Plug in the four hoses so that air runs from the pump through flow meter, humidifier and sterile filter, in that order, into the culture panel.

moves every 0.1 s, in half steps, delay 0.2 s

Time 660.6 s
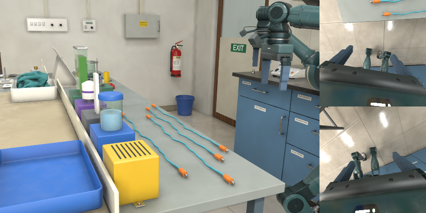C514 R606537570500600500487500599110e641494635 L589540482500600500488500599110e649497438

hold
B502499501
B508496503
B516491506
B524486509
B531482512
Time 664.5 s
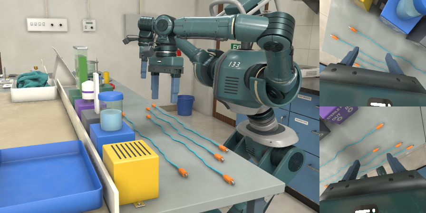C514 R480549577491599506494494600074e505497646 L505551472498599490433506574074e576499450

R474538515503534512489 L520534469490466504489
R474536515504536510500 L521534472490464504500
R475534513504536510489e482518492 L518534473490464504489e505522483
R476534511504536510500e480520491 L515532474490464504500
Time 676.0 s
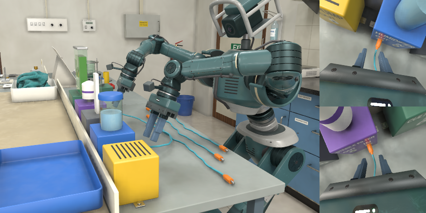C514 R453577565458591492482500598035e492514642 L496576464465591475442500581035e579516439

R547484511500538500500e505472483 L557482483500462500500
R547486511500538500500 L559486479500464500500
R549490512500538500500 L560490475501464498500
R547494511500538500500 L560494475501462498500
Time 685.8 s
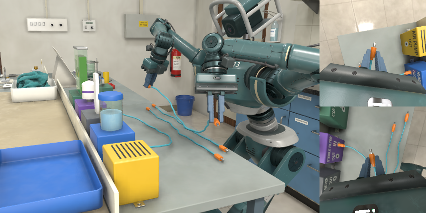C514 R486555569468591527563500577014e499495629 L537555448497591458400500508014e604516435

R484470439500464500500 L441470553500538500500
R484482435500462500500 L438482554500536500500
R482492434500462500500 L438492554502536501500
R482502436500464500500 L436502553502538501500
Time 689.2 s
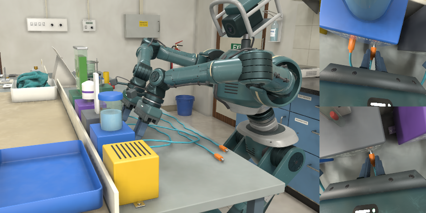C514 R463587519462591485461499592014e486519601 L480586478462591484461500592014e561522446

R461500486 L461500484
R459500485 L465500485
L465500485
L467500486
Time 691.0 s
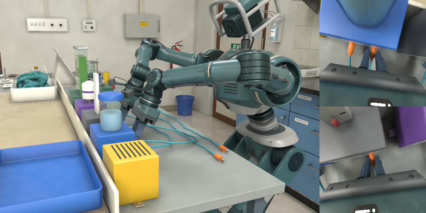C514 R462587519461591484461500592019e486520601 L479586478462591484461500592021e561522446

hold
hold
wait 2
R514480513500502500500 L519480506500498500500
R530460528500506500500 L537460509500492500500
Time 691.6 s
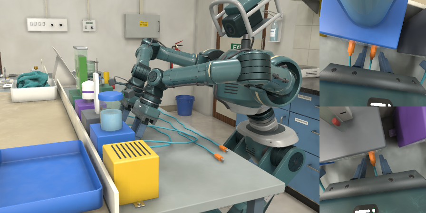C514 R462587519461591484461500592036e486519601 L479586478461591484461500592035e562522446

R537456542498520499500 L547456511499480502500
R534466549498532499500 L549464508500468500500
R532472559500538500500 L552470505500462500500e514470504
R532474568500538500500 L557474504500462500500e513470505
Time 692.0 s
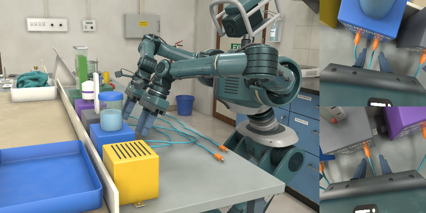C514 R468579527459590489474500597036e487513607 L488578480464591478448500586035e566517445

R531478576501538498500e513470540 L561478504500462500500
R531484580501538498500 L562484502501462498500
R531488585500538500500 L563488500501462498500
R529490590500538500500 L565490499500462500500
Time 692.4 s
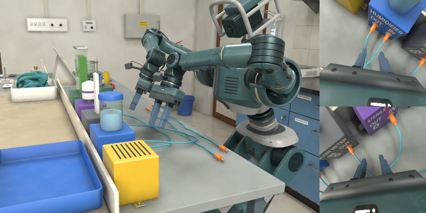C514 R475574544458591501503500600036e490507616 L501573481471591469426500567035e569512445

R528494594503538499500 L565492499500462500500
R527498596503538499500 L566496498501462498500
R525500595500538500500 L566500498501462498500e516488498
R523504594500538500500 L564504497500462500500e517488496
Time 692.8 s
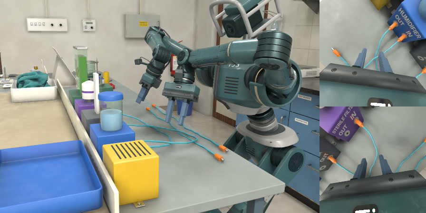C514 R480572562459591512528500596036e492506626 L514571481480591463411500546035e572510445

R521508594501538498500 L562508496500462500500e515494495
R520510591501538498500 L559510494501462498500
R519512588500538500500 L555512493501462498500
R517514583500538500500e527520559 L551514493500462500500
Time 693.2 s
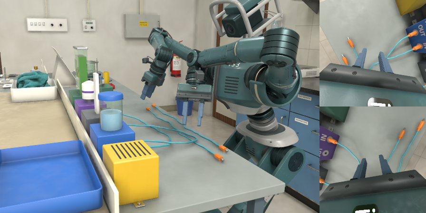C514 R484573583465591523554500584036e495507641 L528572480492591459402500519035e576508444

R514518575501538498500 L546518493500462500500
R511522567503538499500 L542522492500462500500
R507524560502538501500 L536524491500462500500
R505524550500538500500 L529524493501464498500
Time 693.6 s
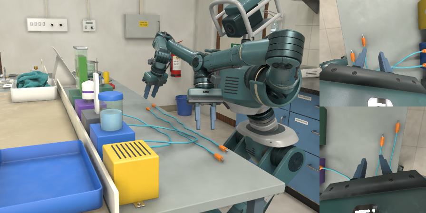C514 R487577600473591532576500565036e501512656 L539576479504591458400500490035e579509442

R502524538500532500500 L520524493501468498500e502506496
R500524526500526500500 L512524492500474500500
R497520516 L507520494500486500500
R496516509502504501500 L503516497
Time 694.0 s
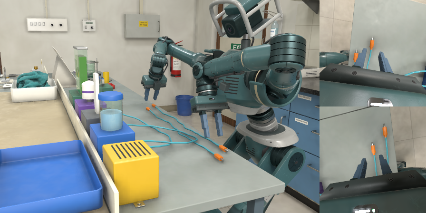C514 R488583611483591538591500541036e504519664 L545581477516591461407500463035e580512440

L501510498
R500504500500500500500
hold
R500500500
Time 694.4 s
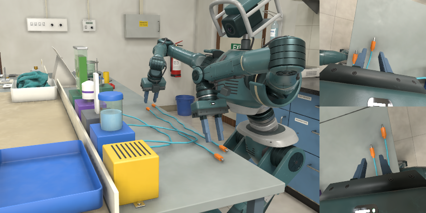C514 R487585612483591539592500539036e504520664 L546584477516591461408500461035e580514440

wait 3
R495520511 L505522489
R491542522500498500500 L511544479
R491548522 L512548477
R494540519 L508542482
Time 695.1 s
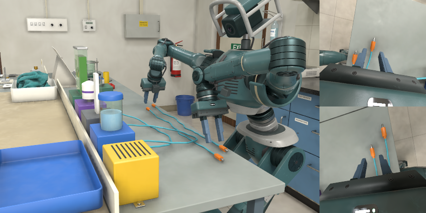C514 R487588614483591539592500539036e505523666 L546587475516591461408500462035e581517438

R495528513 L505528487
R497514507 L502514494
Re501508503 L501506498
hold
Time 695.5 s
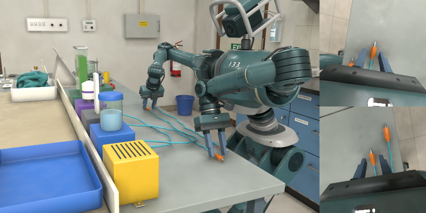C514 R485596617483591539592500540036e505527668 L548595472516591462408500462035e582520437

hold
R500500500500500500464 L500498500500500500465
hold
L500500500
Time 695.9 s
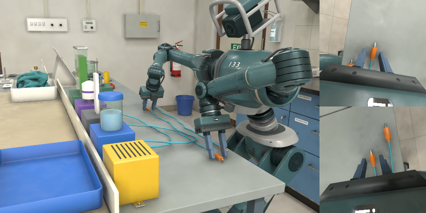C514 R485596617483591539592500540036e505528668 L548595471516591462408500462035e583520437

hold
hold
hold
hold
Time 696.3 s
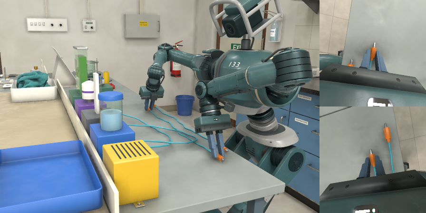C514 R485596617483591539592500540015e505528668 L548595471516591461408500462015e583520437

hold
R502468496500498500500 L500470500500502500500
R503434493500494500500 L501436498500506500500e524468504
R504412480500482500500 L498414495500518500500
R503406467501470498500 L493404491500530500500
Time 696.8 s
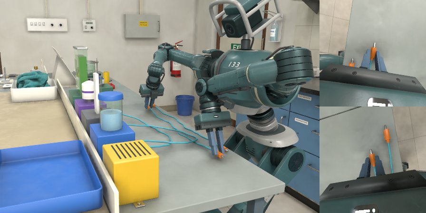C514 R485589616482591538591500542014e507526669 L548588471515591461407500464014e585517437

R501410451501464498500 L487410484498536499500
R500416437500462500500 L483418480498538499500
R500426424500462500500e481438447 L478428475500538500500
R497438414500464500500e479438437 L474440474500536500500
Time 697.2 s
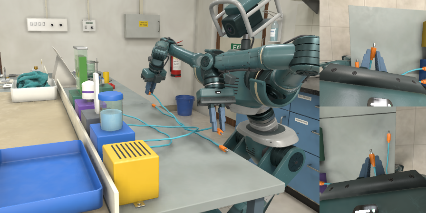C514 R486569606473591533577500564014e505516663 L546569468505591458401500489014e594512437

R497448405500464500500e476444427 L469450470498536499500
R495460398500464500500e474454422 L466458466498536499500
R494470396500464500500e478462419 L465468466500536500500
R493478393498464499500e480470418 L465478466500536500500
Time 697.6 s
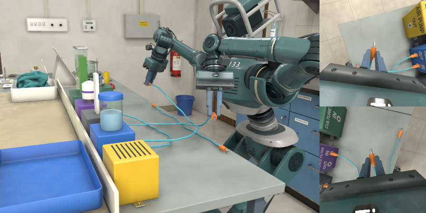C514 R486558589466590526559500580014e501506652 L540558463495591458401500513014e599512437

R492486390498464499500e481478416 L463486465500536500500
R490492389499466502500e482486414 L461494464500536500500
R488502391499466502500e484494415 L461502464499534502500
R488510391498466499500e485502418 L459510463499534502500
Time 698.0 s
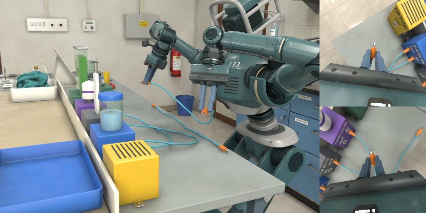C514 R485554562460591514533499595014e496498628 L531554454483591462409500542014e603516435

R487518392498466499500e486510420 L459518463500536500500
R486526394499464502500e489518424 L458524465500536500500
R484534398499462502500e489524428 L460534466500536500500
R481542401500462500500e489530433 L458542465498538499500
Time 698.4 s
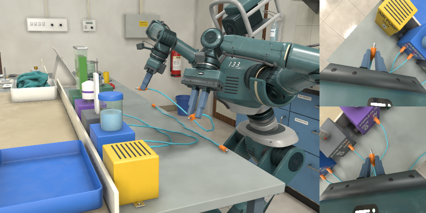C514 R483557537458591503506499600014e494500610 L522557446473591468424500565014e605520434

R479552406500462500500 L458550467498538499500
R477560416499462502500 L460558470500538500500
R476568429497462501500 L463566474500538500500
R474576443500466500500 L466572477499536502500
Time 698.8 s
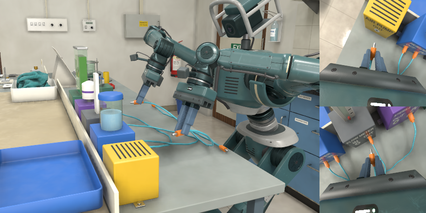C514 R480568517459591491478499597014e492508595 L513568438465591477445500584014e605525433

R475574461500478500500 L470570483499522502500e490510498
R480568476 L478564486500510500500e483506499
R485546489499498502500 L485542494
R491526496 L494524498
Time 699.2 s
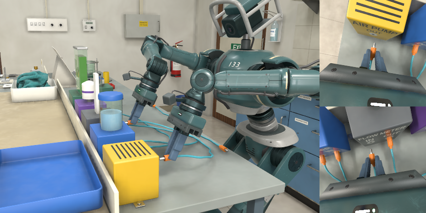C514 R476584507461591484461500592014e490518589 L507583434461591484461500592014e602528432

L498508499
R499502502
hold
R500500500
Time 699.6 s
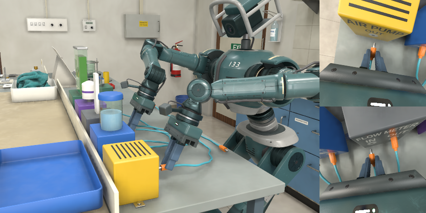C514 R475587506461591484461500592014e489520588 L506586434461591484461500592014e601529432

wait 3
R492500503 L497498492
R485500505 L491498485
R483500504 L487498486
R485500500 L486498487
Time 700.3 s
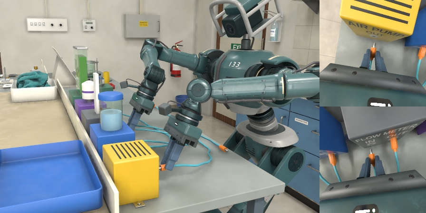C514 R473587507461591484461500592014e489520589 L505586432461591484461500592014e600529432

R484500496 L485498489
R482500492 L482500492
R478500491 L479500493
R473500491 L473500491
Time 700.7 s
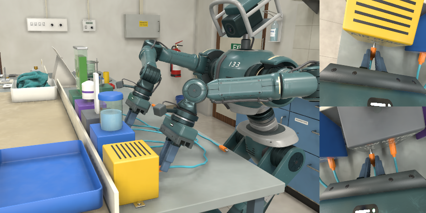C514 R470587506461591484461500592014e489521589 L502585430461591484461500592014e598529432

R468502489 L466500488
R462502486 L464500487
R461502484497498503500 L461500486
R459502483 L461502486
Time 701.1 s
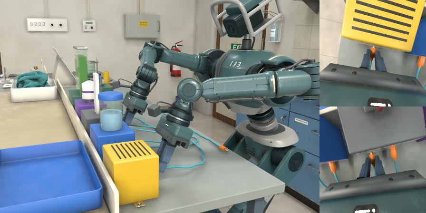C514 R468587505463592486461499592014e489523586 L500585429465592485461500592014e593528433

R463502484 L464502487
R467502486 L468500489
R476502490 L479500493
R487502495 L488500497
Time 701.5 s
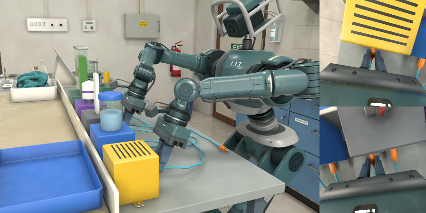C514 R467587505464592486461499592014e489523586 L499586428465593485461500592014e592528433

R494502498 L496500500
R500500500 L501500503
R500500500
L501498503
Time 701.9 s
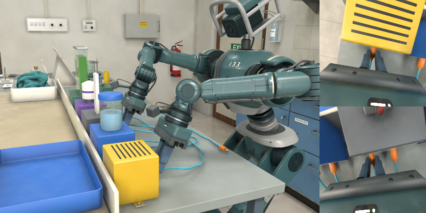C514 R467587505462591484460500592014e489522588 L499586428462591484461500592014e594528432

R500500500499502502500
hold
hold
R500500500499500502521 L501498503499500502521
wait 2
